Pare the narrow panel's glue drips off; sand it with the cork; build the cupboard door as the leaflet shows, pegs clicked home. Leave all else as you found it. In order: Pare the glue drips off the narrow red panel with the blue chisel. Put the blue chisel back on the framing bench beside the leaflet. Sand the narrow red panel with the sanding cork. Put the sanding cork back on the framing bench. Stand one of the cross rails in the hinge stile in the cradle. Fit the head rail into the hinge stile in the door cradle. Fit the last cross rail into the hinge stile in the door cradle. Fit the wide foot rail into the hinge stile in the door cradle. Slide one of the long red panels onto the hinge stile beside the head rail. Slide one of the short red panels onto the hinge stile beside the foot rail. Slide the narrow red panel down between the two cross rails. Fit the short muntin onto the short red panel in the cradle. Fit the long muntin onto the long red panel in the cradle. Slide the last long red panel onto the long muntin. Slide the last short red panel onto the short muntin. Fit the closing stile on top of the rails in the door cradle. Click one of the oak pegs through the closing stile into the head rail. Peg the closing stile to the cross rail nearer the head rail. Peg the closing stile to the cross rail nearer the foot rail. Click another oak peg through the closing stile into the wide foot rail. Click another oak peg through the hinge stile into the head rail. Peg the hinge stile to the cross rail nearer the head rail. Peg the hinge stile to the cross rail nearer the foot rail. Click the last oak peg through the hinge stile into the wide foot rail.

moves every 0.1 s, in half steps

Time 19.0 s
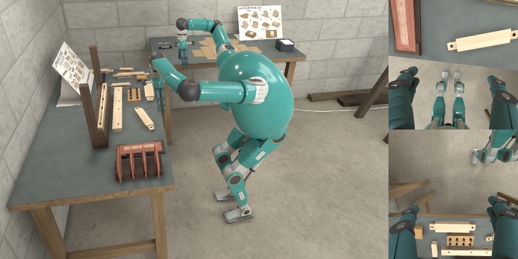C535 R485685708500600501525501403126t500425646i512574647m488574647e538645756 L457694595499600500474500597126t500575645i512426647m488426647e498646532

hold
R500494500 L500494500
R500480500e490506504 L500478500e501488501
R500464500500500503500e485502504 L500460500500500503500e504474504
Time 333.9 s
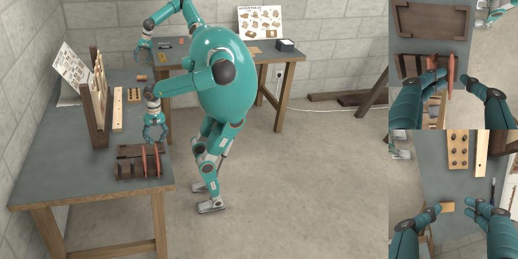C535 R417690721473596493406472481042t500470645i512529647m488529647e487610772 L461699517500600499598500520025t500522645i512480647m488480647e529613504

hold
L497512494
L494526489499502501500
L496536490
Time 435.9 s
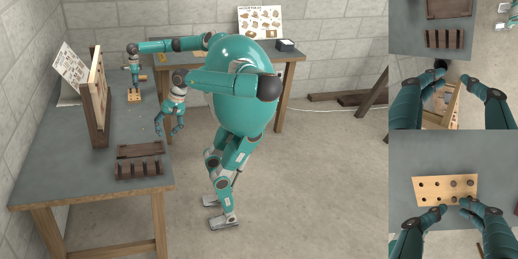C535 R411717684499600499480500598021t500480645i512518646m488519647e477663720 L475670492472596494595528516028t500523646i512478647m488478647e563611471

hold
hold
R500514500499500499500
R499528499497500497500
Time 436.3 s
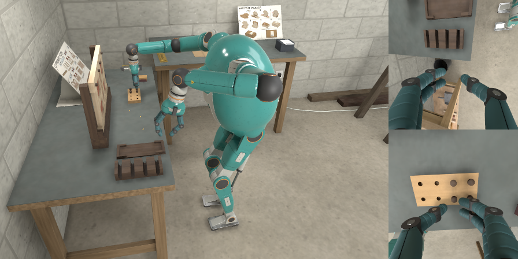C535 R411718684500600499480501598021t500480645i512518646m488519647e477664720 L475670492472596494595528516028t500523646i512478647m488478647e563611471

R499534499497500497500e499508496
R499532499
R500530500
R501526499
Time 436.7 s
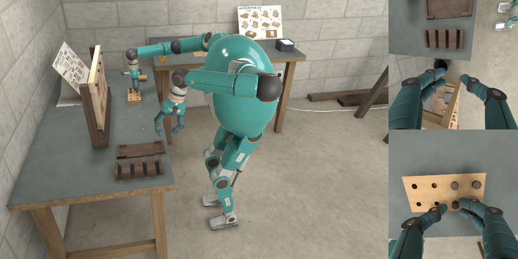C535 R411725684502600498480502598021t500480645i512518646m488519647e477666719 L475670492472596494595528516028t500523646i512478647m488478647e563611471

R501514499
hold
hold
Rt500504500i500496500m500495500 L503500503
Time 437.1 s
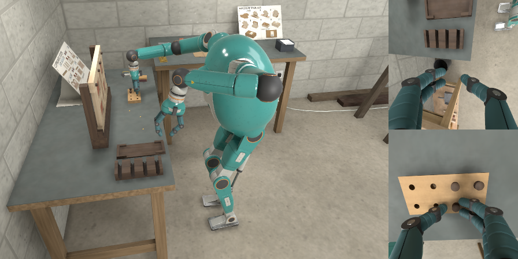C535 R411727683501600498480502598021t500480645i512518646m488518647e477667718 L475670492472596494595528516028t500523646i512478647m488478647e563611471

L504500504
Rt500504500m500495500 L503500503
Rt500504500i500496500m500495500
Rt500504500i500496500m500495500
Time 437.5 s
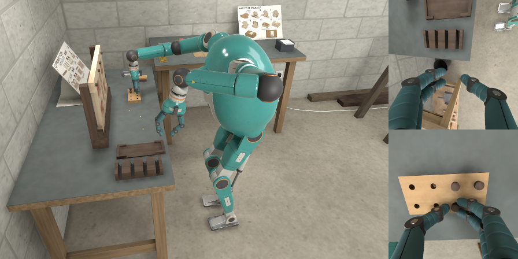C535 R411727683501600498480502598011t500485645i512514646m488512647e477667718 L476670492472596494595528516028t500523646i512478647m488478647e563611471

Rt500504500i500496500m500495500
Rt500504500i500496500m500499500
Rt500500501i500501500m500499499
Rt500503498i500498499m500496498
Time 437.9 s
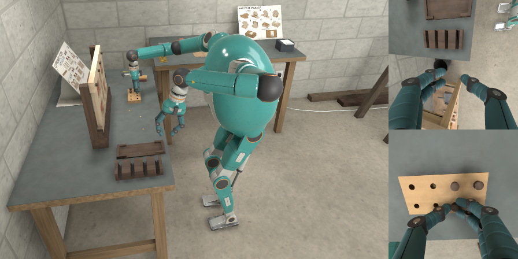C535 R411727684501600498480502598007t500488646i512513647m488511647e477667718 L476670492472596494595528516028t500523646i512478647m488478647e563611471

R500500500t500506497i500495498m500494498
R500486500501500501500t500507496i500493497m500493497
R500466497504500504500m500494498
R498448487503498508500t500506498i500493498
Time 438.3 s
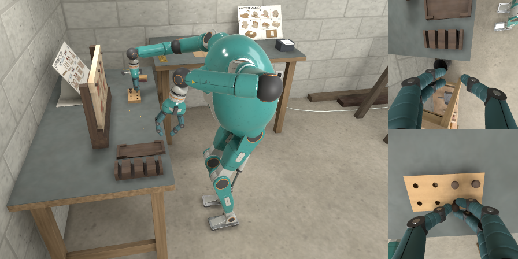C535 R411722683499600500480500598003t500490644i512512646m488507645e477666719 L476670492472596494595528516028t500523646i512478647m488478647e563611471

R498446470499496516500m500498499
R496464443495492528500
R497488419494488538500i500492497
R497500408494486547500
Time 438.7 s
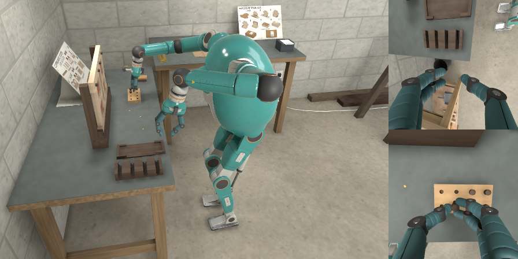C535 R410715669475597496474498596003t500490644i512512646m488507645e479666721 L476670492472596494595528516028t500523646i512478647m488478647e563611471

R496500401494486552500
R497500400495486551500
R496498398495486551500
R496500401497486552500e504552467
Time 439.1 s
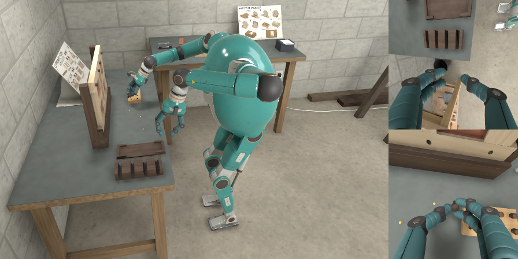C535 R408714647441580489467489594003t500490644i512512646m488507645e482675718 L476670492472596494595528516028t500523646i512478647m488478647e563611471

R497500400498488554500e505558457
R496498398499488552500e506564445
R494498400499490552500e509566436
R496500401501492554500e512566431
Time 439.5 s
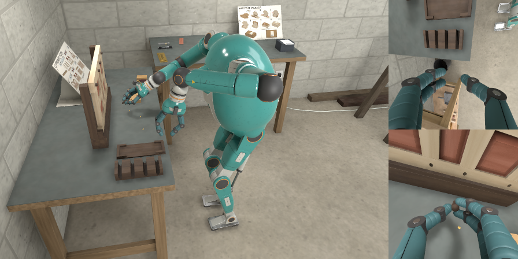C535 R407713625416551483467476591003t500490644i512512646m488507645e483689706 L476670492472596494595528516028t500523646i512478647m488478647e563611471

R494500403502492555500e514562425
R494498403504494554500e513556421
R496498401502496552500e510548412
R494496400502496547500e503534408
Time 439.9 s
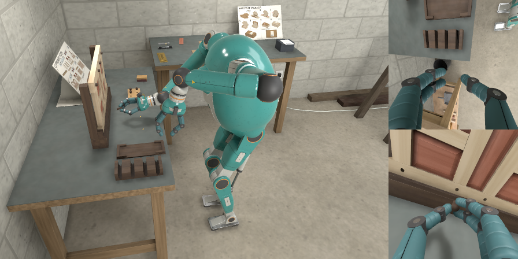C535 R405713603403516481476462590003t500490644i512512646m488507645e485701688 L476670492472596494595528516028t500523646i512478647m488478647e563612471

R493494398502496538500i500491496m500498500e496520404
R491496397500498525500e490508398
R493494395500500514500e487498398
R493492398e487490398
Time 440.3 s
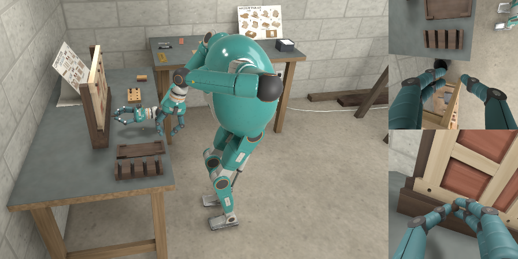C535 R404711580402500480482458589003t500489645i512512646m488507646e483703665 L476670492472596494595528516028t500523646i512478647m488478647e563611471

R493494407501500501500e491486408
R495496428e495484428
R496498452
R497498477
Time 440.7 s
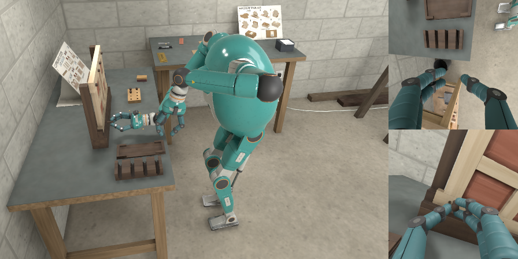C535 R403710565402500481482458589003t500489645i512512646m488507646e482700649 L476670492472596494595528516028t500523646i512478647m488478647e563611471

hold
R500500500
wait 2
R496504496500500497500
R493508493500502494500
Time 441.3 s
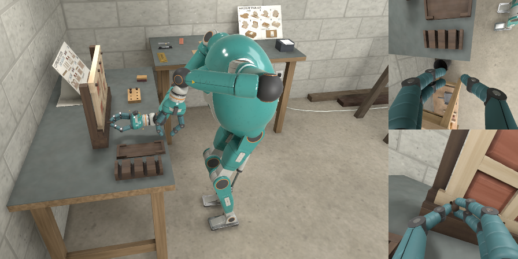C535 R402711565402501480482458589003t500489645i512512646m488507646e482700647 L476670492472596494595528516028t500523646i512478647m488478647e563611471

R493510490501504493500
R491510492503504494500
R490506496501502496500
R489506500
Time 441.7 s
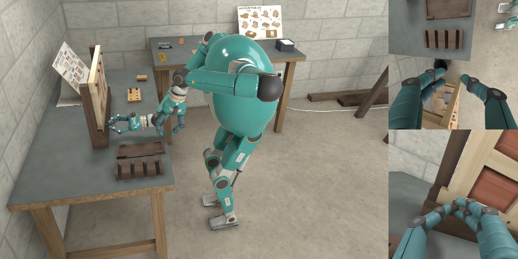C535 R400713563402506483482458589003t500489645i512512646m488507646e482699644 L476670492472596494595528516028t500523646i512478647m488478647e563611471

R489506500
R489504500
R492502500
R496502499
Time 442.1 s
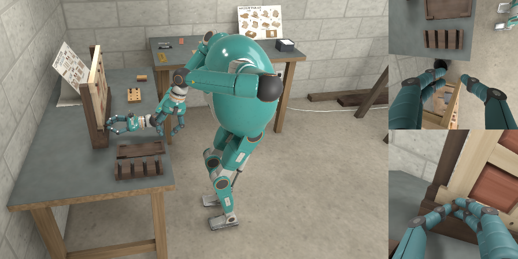C535 R398714564402506483482458589003t500489645i512512646m488507646e481698643 L476670492472596494595528516028t500523646i512478647m488478647e563611471

R494502497
R491500497
hold
Rt500507497m500499500
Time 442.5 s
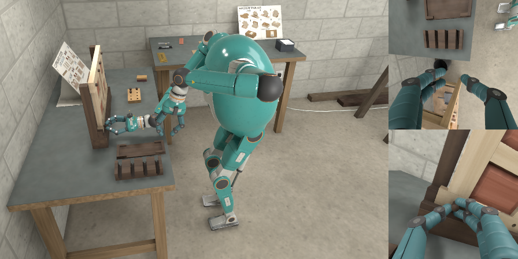C535 R397714563402506483482458589003t500489645i512512646m488507646e481697642 L476670492472596494595528516028t500523646i512478647m488478647e563611471

R499500501
hold
Rt500505498i500493497m500499500
R496500499t500502499i500498499
